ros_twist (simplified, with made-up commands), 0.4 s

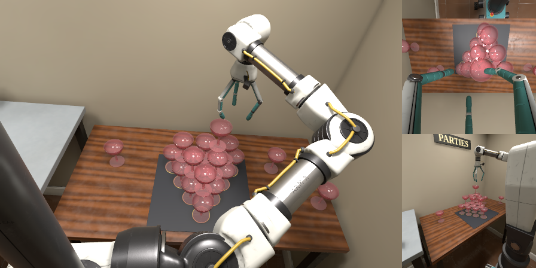R 568 -362 1149, 0 0 -100, 57 82 0, 87, tips 0 -50 199, 44 25 199, -44 25 200. Base. Camera -130 -147 1733, 71 -10 -70, -7 -99 7

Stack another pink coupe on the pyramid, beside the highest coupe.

twist: {linear: {x: 0.037, y: -0.198, z: -0.125}, angular: {x: 0.00, y: 0.00, z: 0.00}}
gripper: {position: 0.087}
thumb: {thumb_x: 0.000, thumb_y: 0.000, thumb_z: 0.000}
index: {index_x: 0.000, index_y: 0.000, index_z: 0.000}
middle: {middle_x: 0.000, middle_y: 0.000, middle_z: 0.000}
cmd_vel: {linear: {x: 0.000, y: 0.000}, angular: {z: 0.000}}
